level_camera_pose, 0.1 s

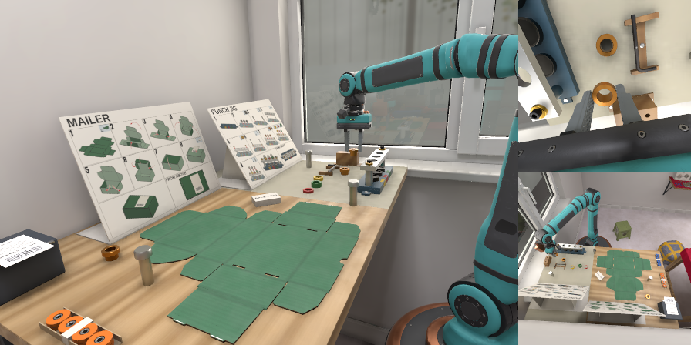R 327 247 1131, 1 100 0, -87 1 50, 34. Camera 331, -2 27 96, 100 7 0
R582562533501600500413501550034

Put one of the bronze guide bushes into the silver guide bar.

R582550516501600500413501550000
